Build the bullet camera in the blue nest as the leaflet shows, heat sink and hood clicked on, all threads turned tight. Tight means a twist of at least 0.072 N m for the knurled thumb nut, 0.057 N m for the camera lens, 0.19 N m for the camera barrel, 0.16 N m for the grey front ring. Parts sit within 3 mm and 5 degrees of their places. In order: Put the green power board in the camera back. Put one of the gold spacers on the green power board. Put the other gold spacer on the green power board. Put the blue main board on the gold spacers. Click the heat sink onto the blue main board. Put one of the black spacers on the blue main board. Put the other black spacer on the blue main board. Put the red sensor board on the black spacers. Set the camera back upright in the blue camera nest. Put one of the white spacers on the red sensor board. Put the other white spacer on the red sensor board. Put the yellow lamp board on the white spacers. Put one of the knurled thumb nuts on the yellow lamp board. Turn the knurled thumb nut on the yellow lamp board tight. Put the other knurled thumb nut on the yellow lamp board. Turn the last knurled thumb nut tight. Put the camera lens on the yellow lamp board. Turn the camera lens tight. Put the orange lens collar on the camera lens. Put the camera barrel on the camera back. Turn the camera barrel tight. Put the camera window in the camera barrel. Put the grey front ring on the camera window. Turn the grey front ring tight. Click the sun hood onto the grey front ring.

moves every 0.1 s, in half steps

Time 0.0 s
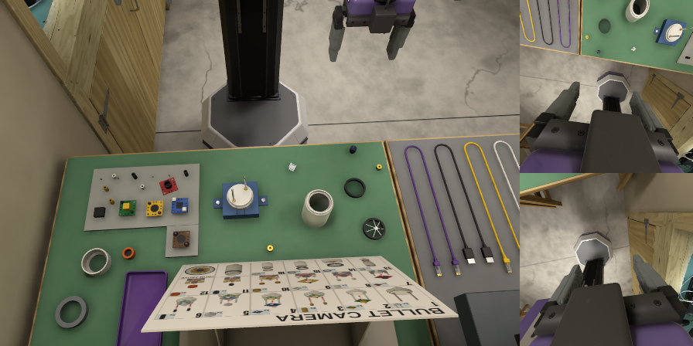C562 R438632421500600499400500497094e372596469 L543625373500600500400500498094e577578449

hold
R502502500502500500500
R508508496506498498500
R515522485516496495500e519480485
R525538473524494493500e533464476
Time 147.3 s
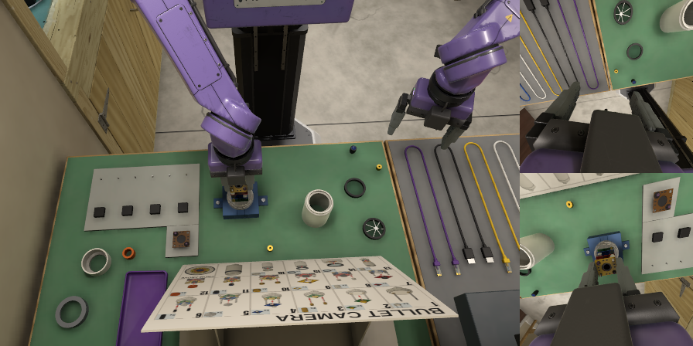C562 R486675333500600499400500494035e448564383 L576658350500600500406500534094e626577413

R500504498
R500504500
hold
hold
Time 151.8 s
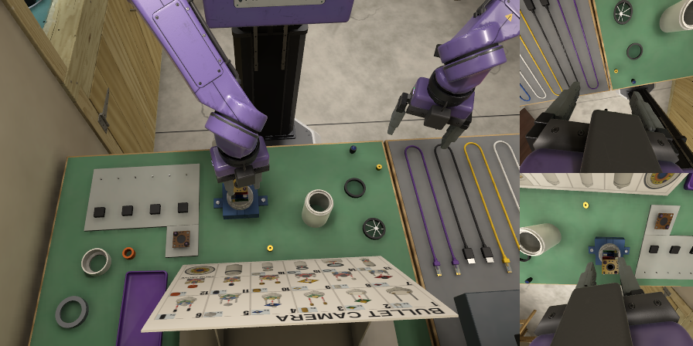C562 R489670329500600499406500467042e446565382 L576657351500600500406500534094e626578413

R544556422500376500484e496606426
R548578415500368500500e512624425
R548588415500366500500e527634433
R548590419498368500500e535638444
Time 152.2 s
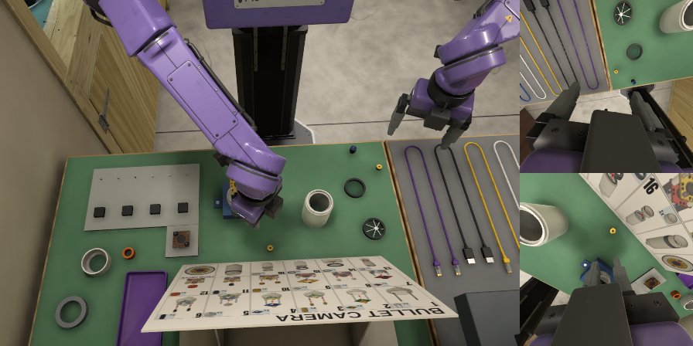C562 R496680317500600500444501417026e447583371 L576658350500600500406500534094e626578413

R542580428498382500500e542628460
R533566442498406500500e539608474
R524546461498436500500
R513526479498464500500
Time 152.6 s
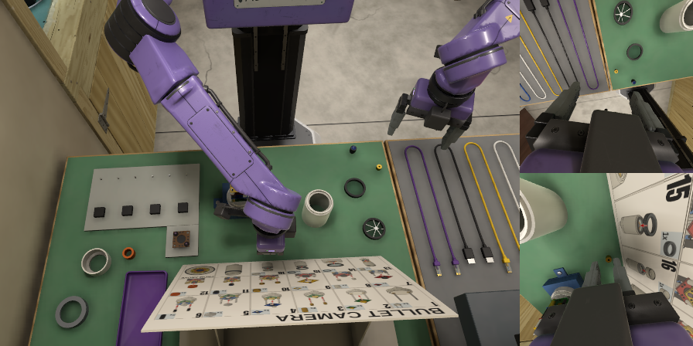C562 R502691307500600501497501400026e453602365 L576658350500600500406500534094e626577413

hold
hold
hold
hold
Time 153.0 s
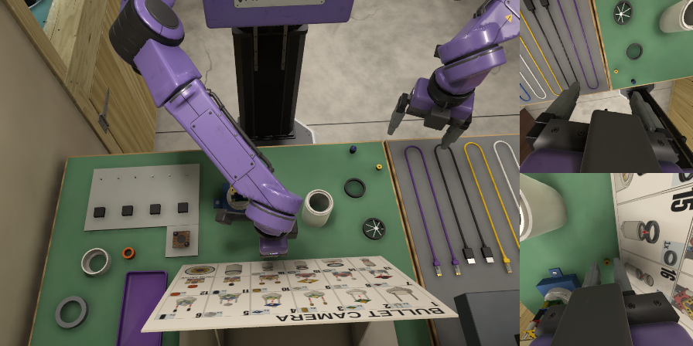C562 R502692306500600500504500400026e454604365 L576658350500600500406500534094e626577413

R502512498
R500522498
R500526500500500498500
R500520500
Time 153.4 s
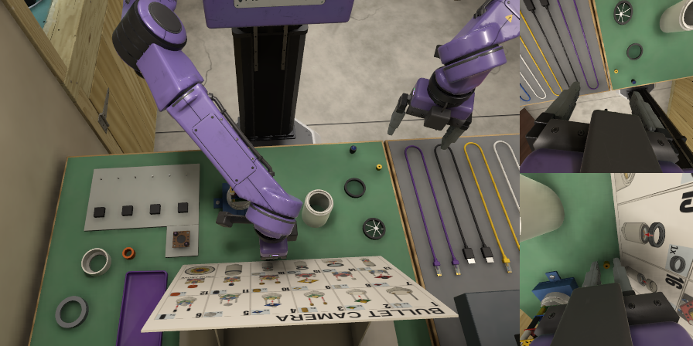C562 R502696306500600500504500400026e454605365 L576658350500600500406500534094e626577413

R500512498
hold
R500502500
hold
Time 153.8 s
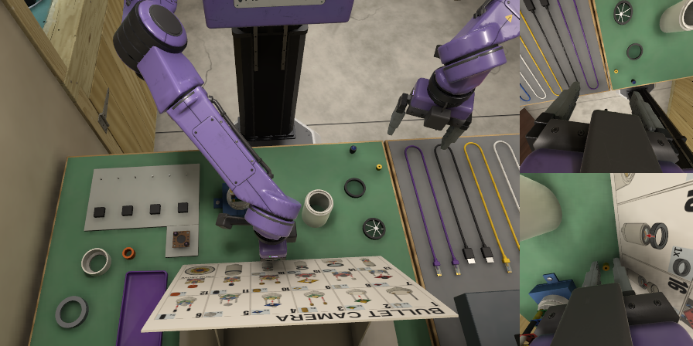C562 R502697305501600500504500400026e455606365 L576658350500600500406500534094e626577413

R500500502500500500483
hold
hold
hold
R500500500500500500497
R500500500500500500506
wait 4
R500490500
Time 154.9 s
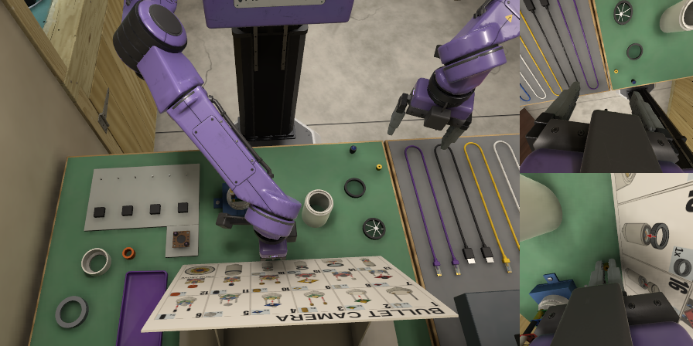C562 R502697305501600500504500400011e454606365 L576658350500600500406500534094e626577413

R500480500500498500500
R498462504500492500500
R495448512500478500500
R487438527500448500500
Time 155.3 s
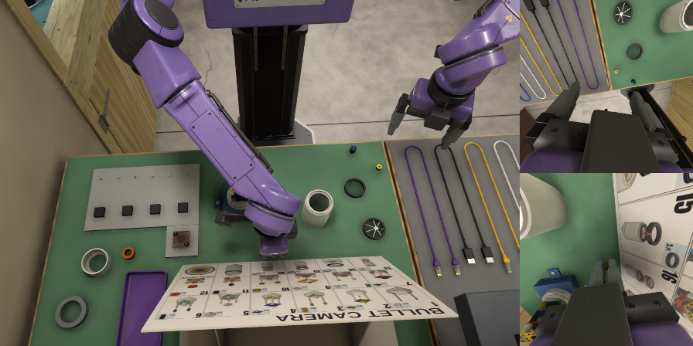C562 R502692306501600500508500400011e453603365 L576658350500600500406500534094e626577413

R480434543500416500500e436446509
R475432555500390500500e423450512
R475430563500378500500e417456516
R473430565500372500500e417464518
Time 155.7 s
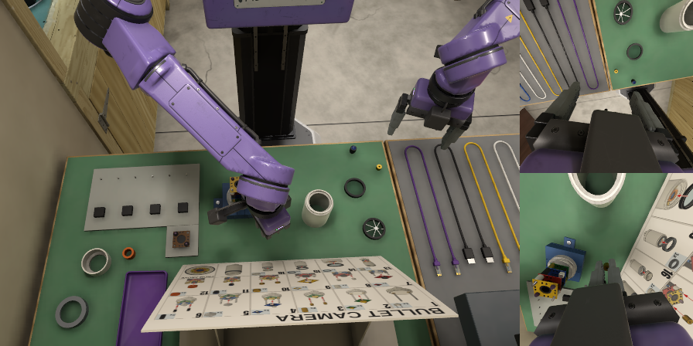C562 R499681314501600499557499418011e442594367 L576658350500600500406500534094e626578413

R473430565500370500500e421470520
R473436565500370502500e423480522
R473444565502368502500e427490522
R471462566502368502500e431504520
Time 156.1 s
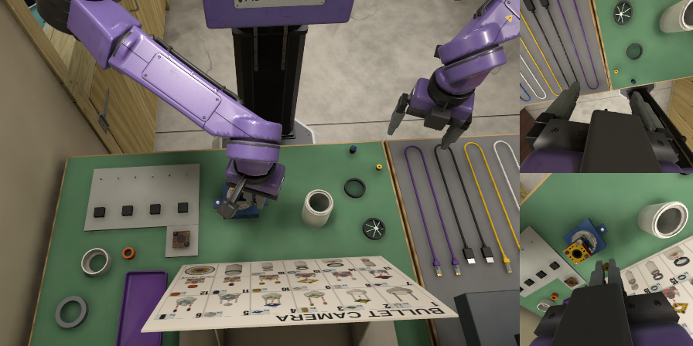C562 R495671324501600499597499476011e429590370 L576658350500600500406500534094e626578413

R471476564502372500500e435512517
R475488559500382500500e441516517
R479494551500398500500e451518515
R484502539500424500500e466518510
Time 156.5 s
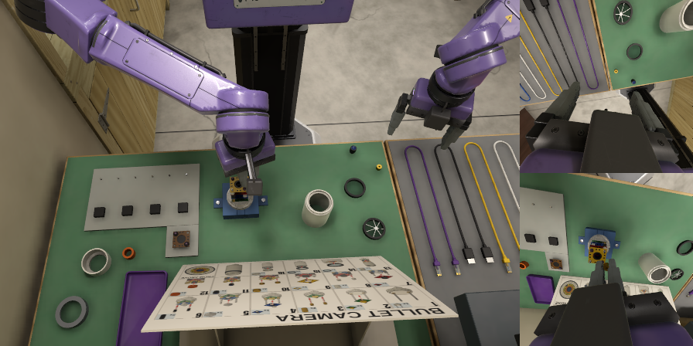C562 R491668334501600500591500542011e419592373 L576658350500600500406500534094e626578413

R489508525500450502500e478516505
R495510512502474500500
R498506506
R500502502500496500500
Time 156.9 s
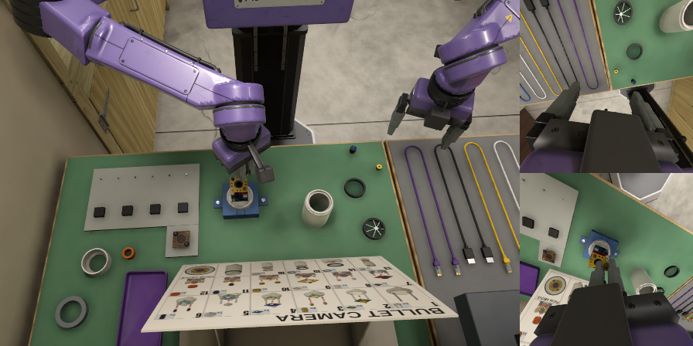C562 R489669337500600500579500561011e416594374 L576658350500600500406500534094e626578413

hold
R500500500
hold
R500502500
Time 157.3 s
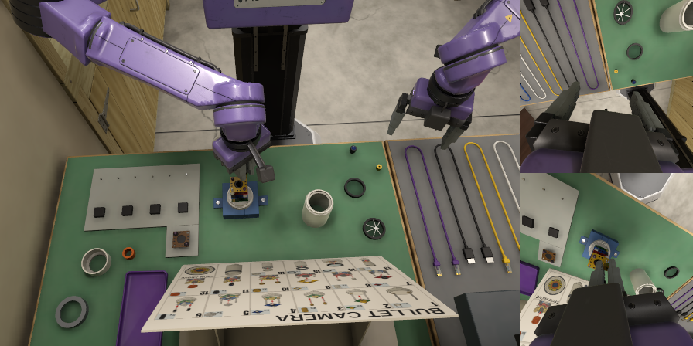C562 R489669337500600500579500562011e416594374 L576658350500600500406500534094e626578413

R498506500
R498510500
R498514500
R500514500
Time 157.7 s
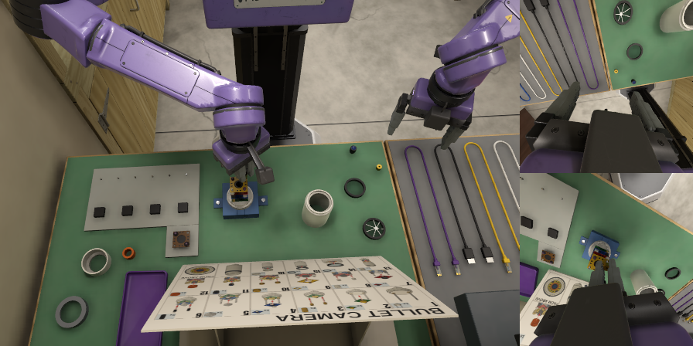C562 R489670337500600500579500562011e416595374 L576658350500600500406500534094e626578413

R500514500
R500512500
R500510500
R500510500
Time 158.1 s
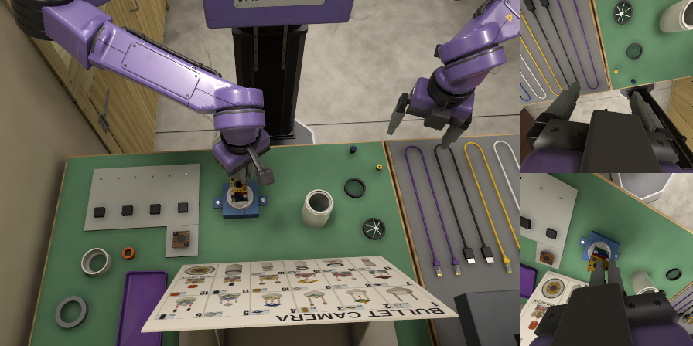C562 R489672337500600500579500562011e416595373 L576658350500600500406500534094e626578413

R500508500
hold
hold
R500502500500548500500
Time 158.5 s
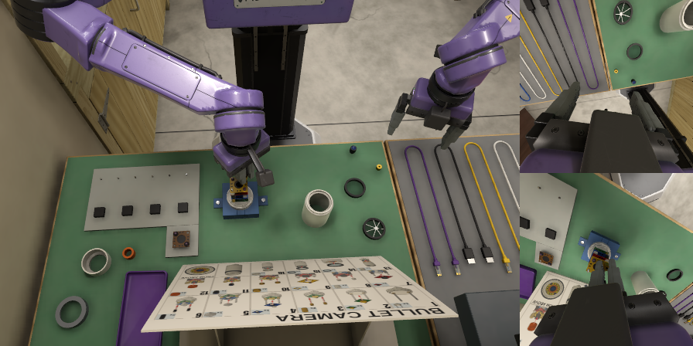C562 R489672337500600500579500561011e417596373 L576658350500600500406500534094e626578413

R500502500500598500500e510472503
R500502500500640500500
R500502500500656502500e522456505
R500502500502660502500
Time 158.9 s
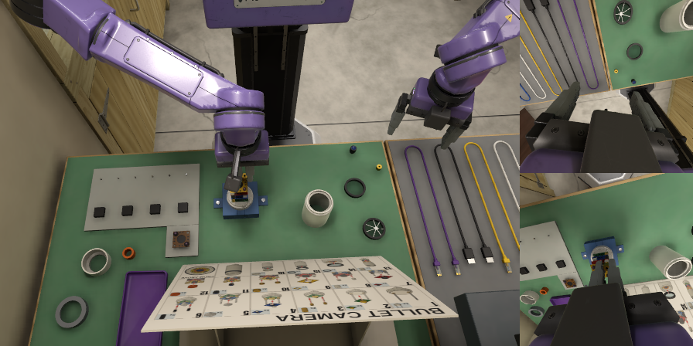C562 R489673337500600500600500493011e419590374 L576658350500600500406500534094e626578413

R500502500502660500500
R500502500500660500500e534450508
R500502500500660502500
R500502498500660502500
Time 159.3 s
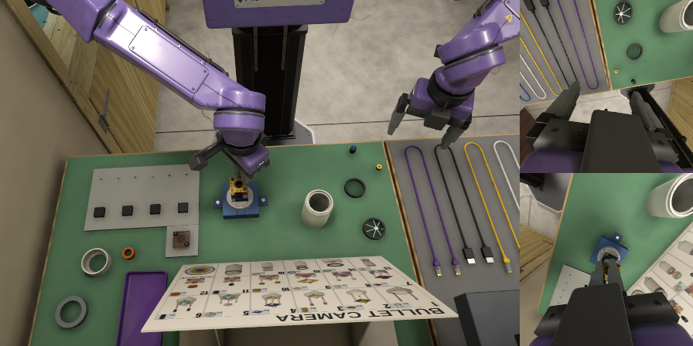C562 R490673337500600500566500425011e424582375 L576658350500600500406500534094e626578413

R498502498500660502500e543448514
R498502498500660500500
R498502498500660500500
R498502498500660500500e555450521
